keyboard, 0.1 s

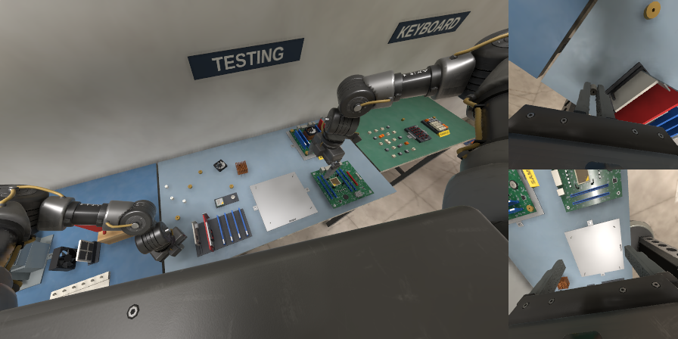R 252 543 382, 0 100 0, 33 0 -94, 110. L -304 748 107, 0 100 0, 65 0 76, 12. Base. Camera 815, 0 84 55, 100 0 0

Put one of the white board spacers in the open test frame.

L> r12 x12
